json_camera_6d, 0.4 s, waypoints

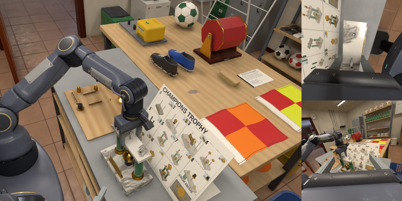R -51 227 528, 30 -54 79, 92 37 -10, 110. L -75 140 891, -10 76 64, -82 31 -49, 56. Base. Camera 876, 10 -76 -65
{"right": {"position": [-0.051, 0.227, 0.528], "rotation": [0.239, -0.755, -0.610, 0.923, 0.372, -0.099], "gripper": 0.110}, "left": {"position": [-0.075, 0.140, 0.891], "rotation": [0.565, 0.577, -0.590, -0.819, 0.305, -0.485], "gripper": 0.056}, "base": [0.000, 0.000, 0.000]}

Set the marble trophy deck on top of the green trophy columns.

{"right": {"position": [-0.051, 0.227, 0.528], "rotation": [0.238, -0.756, -0.610, 0.923, 0.372, -0.100], "gripper": 0.110}, "left": {"position": [-0.077, 0.143, 0.895], "rotation": [0.565, 0.577, -0.590, -0.819, 0.306, -0.485], "gripper": 0.046}, "base": [0.000, 0.000, 0.000]}
